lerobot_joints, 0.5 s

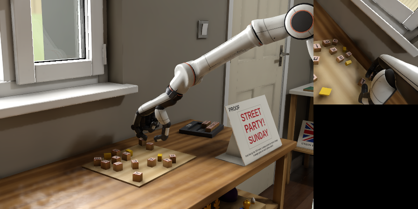R joints 5 28 94 5 25 -23, 761 -29 788, 0 -1 -100, 100 4 0, 12, tips 24 43 155, 24 91 157, 9 62 105, -14 57 94, -30 55 85. Torso joints 349. Base. Camera 179 1162 1218, 42 -88 -21, -90 -43 1
{"j1.pos": 5.4, "j2.pos": 28.0, "j3.pos": 93.8, "j4.pos": 5.0, "j5.pos": 25.3, "j6.pos": -23.5, "grip.pos": 9, "thumb_x.pos": 24.1, "thumb_y.pos": 42.9, "thumb_z.pos": 154.6, "index_x.pos": 24.4, "index_y.pos": 90.7, "index_z.pos": 157.0, "middle_x.pos": 8.7, "middle_y.pos": 61.8, "middle_z.pos": 104.9, "ring_x.pos": -14.0, "ring_y.pos": 57.2, "ring_z.pos": 93.7, "little_x.pos": -30.5, "little_y.pos": 55.4, "little_z.pos": 84.6, "t1.pos": 349.4, "forward.pos": 0.0, "left.pos": 0.0, "turn_left.pos": 0.0}

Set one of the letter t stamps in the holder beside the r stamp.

{"j1.pos": 5.7, "j2.pos": 28.1, "j3.pos": 93.8, "j4.pos": 5.9, "j5.pos": 25.1, "j6.pos": -24.4, "grip.pos": 9, "thumb_x.pos": 23.9, "thumb_y.pos": 43.1, "thumb_z.pos": 154.8, "index_x.pos": 24.2, "index_y.pos": 90.5, "index_z.pos": 156.8, "middle_x.pos": 8.4, "middle_y.pos": 61.6, "middle_z.pos": 105.0, "ring_x.pos": -14.0, "ring_y.pos": 57.3, "ring_z.pos": 93.9, "little_x.pos": -30.2, "little_y.pos": 55.4, "little_z.pos": 84.6, "t1.pos": 349.4, "forward.pos": 0.0, "left.pos": 0.0, "turn_left.pos": 0.0}
